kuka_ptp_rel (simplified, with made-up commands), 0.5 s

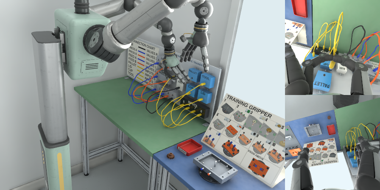R joints 151 44 -136 108 -80 38 51, 478 -313 1337, 0 0 -100, 0 100 0, 126, tips 0 -75 145, 23 74 147, 0 74 147, -23 74 147. L joints 109 3 -111 90 -66 9 105, 551 -54 1151, 18 -6 -98, -28 95 -11, 0, tips 0 9 128, 23 -104 128, 0 -3 130, -23 -103 129. Torso joints 912. Base. Camera -312 -1207 1707, 46 78 -42, 88 -48 6

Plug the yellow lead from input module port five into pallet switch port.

R: PTP_REL {A1 0.16, A2 0.14, A3 0.04, A4 0.25, A5 -0.06, A6 -0.02, A7 0.11}
L: PTP_REL {A1 -3.76, A2 -5.81, A3 -5.08, A4 -21.18, A5 2.84, A6 5.97, A7 -16.43}
